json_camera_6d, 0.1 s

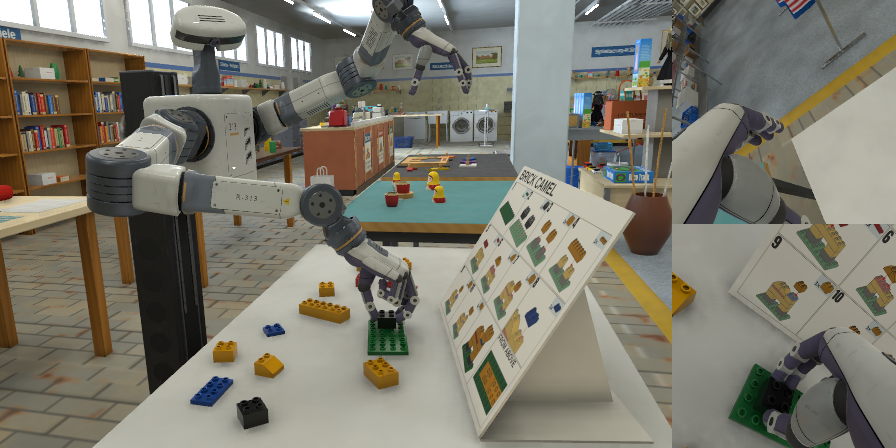R 87 153 927, 4 98 22, 100 -2 -10, 25, tips 15 26 124, 24 66 125, 6 67 125, -10 42 56, -22 42 51. L 232 -305 1221, 4 98 21, -97 -2 25, 96, tips 15 12 123, 21 -106 124, 4 -106 125, -13 -107 122, -28 -104 102. Base. Camera 383, -4 -98 -22
{"right": {"position": [0.087, 0.153, 0.927], "rotation": [0.091, -0.221, 0.971, 0.995, -0.018, -0.097], "gripper": 0.025, "thumb": [0.015, 0.026, 0.124], "index": [0.024, 0.066, 0.125], "middle": [0.006, 0.067, 0.125], "ring": [-0.010, 0.042, 0.056], "little": [-0.022, 0.042, 0.051]}, "left": {"position": [0.232, -0.305, 1.221], "rotation": [-0.248, 0.217, -0.944, -0.968, -0.018, 0.250], "gripper": 0.096, "thumb": [0.015, 0.012, 0.123], "index": [0.021, -0.106, 0.124], "middle": [0.004, -0.106, 0.125], "ring": [-0.013, -0.107, 0.122], "little": [-0.028, -0.104, 0.102]}, "base": [0.000, 0.000, 0.000]}

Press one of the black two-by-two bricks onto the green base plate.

{"right": {"position": [0.088, 0.164, 0.930], "rotation": [0.090, -0.221, 0.971, 0.995, -0.018, -0.097], "gripper": 0.010, "thumb": [0.019, 0.061, 0.110], "index": [0.021, 0.047, 0.118], "middle": [0.005, 0.050, 0.118], "ring": [-0.011, 0.043, 0.056], "little": [-0.022, 0.042, 0.051]}, "left": {"position": [0.233, -0.304, 1.221], "rotation": [-0.248, 0.218, -0.944, -0.968, -0.019, 0.250], "gripper": 0.096, "thumb": [0.015, 0.012, 0.123], "index": [0.021, -0.106, 0.124], "middle": [0.004, -0.106, 0.125], "ring": [-0.013, -0.107, 0.122], "little": [-0.028, -0.104, 0.102]}, "base": [0.000, 0.000, 0.001]}
